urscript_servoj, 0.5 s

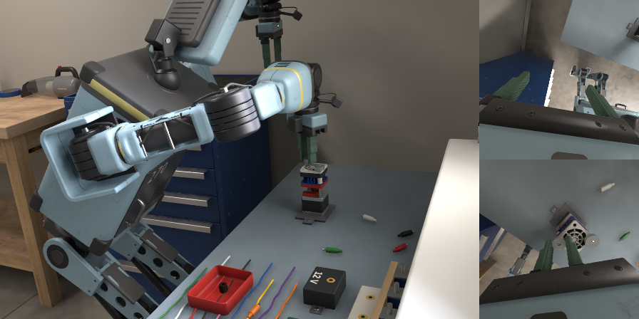R joints 140 0 -91 80 -75 91 31, 487 76 147, 0 0 -100, 75 -66 0, 25. L joints 58 126 10 113 -44 105 -155, 308 416 342, 0 0 -100, 0 -100 0, 110. Torso joints 281. Base. Camera 782 -1174 599, -34 88 -33, 94 33 -9
servoj([2.4385, -0.0004, -1.5919, 1.3985, -1.3111, 1.5900, 0.5481]) # right
rq_move(197) # right
servoj([1.0068, 2.1937, 0.1677, 1.9689, -0.7730, 1.8320, -2.7089]) # left
rq_move(0) # left
set_torso([0.281])
set_base([0.000, 0.000, 0.0000])

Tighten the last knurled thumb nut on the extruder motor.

servoj([2.5043, -0.0055, -1.6873, 1.4001, -1.2267, 1.5102, 1.7147]) # right
rq_move(210) # right
servoj([1.0046, 2.1904, 0.1644, 1.9743, -0.7769, 1.8272, -2.7067]) # left
set_torso([0.283])
set_base([0.000, 0.000, -0.0001])
